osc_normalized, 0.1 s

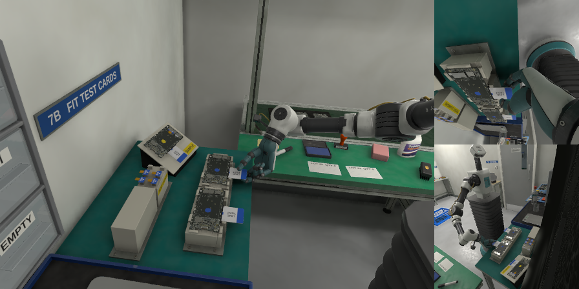R 439 -440 52, 68 70 -21, -23 -7 -97, 20, tips 15 30 124, 24 65 125, 6 64 126, -10 41 63, -21 39 57. Base. Camera 441 309 594, 9 -85 -51, -99 -13 4

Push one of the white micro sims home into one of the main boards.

[-0.006, -0.001, 0.000, 0.000, 0.000, 0.000, 0.58, 0.000, 0.000, 0.000, 0.000, 0.000, 0.000, 0.000, 0.000, 0.000, 0.000, 0.000, 0.000, -0.002, -0.001, 0.010, 0.000, 0.000, 0.000]
